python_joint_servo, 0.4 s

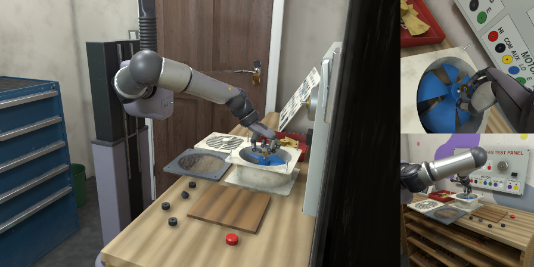R joints 120 45 51 112 -114 -47 70, 529 -99 78, 0 0 -100, 99 16 0, 9, tips 15 25 90, 14 56 92, 5 37 55, -9 36 48. Torso joints 697. Base. Camera 717 -1015 463, -39 86 -33, 91 41 0
arm.servo_j([2.093, 0.779, 0.889, 1.957, -1.982, -0.826, 1.215])
arm.gripper.move(0.009)
arm.move_thumb(0.015, 0.025, 0.090)
arm.move_index(0.014, 0.056, 0.092)
arm.move_middle(0.005, 0.037, 0.055)
arm.move_ring(-0.009, 0.036, 0.048)
torso.move(0.697)
base.move(0.000, 0.000, 0.000)

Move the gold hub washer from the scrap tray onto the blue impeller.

arm.servo_j([2.081, 0.769, 0.888, 1.947, -1.992, -0.819, 1.223])
arm.gripper.move(0.000)
arm.move_thumb(0.015, 0.028, 0.088)
arm.move_index(0.015, 0.053, 0.090)
arm.move_middle(0.005, 0.038, 0.055)
arm.move_ring(-0.009, 0.035, 0.048)
